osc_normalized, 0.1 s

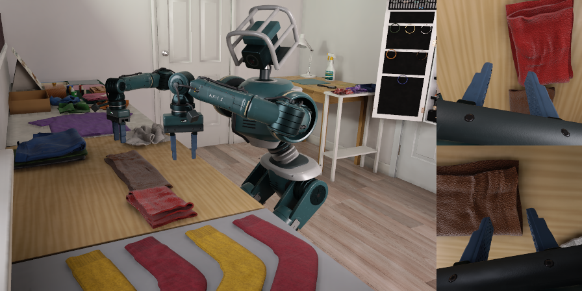R 540 -246 882, 0 5 -100, 20 -98 -5, 46. L 477 260 960, 0 2 -100, 95 -30 -1, 45. Base. Camera 904 1275 1337, -45 -84 -30, -88 47 1

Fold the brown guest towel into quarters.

[-0.013, -0.003, -0.014, 0.005, 0.012, -0.084, 0.11, -0.029, 0.037, 0.009, -0.001, 0.009, -0.014, 0.17, 0.000, 0.000, 0.000]
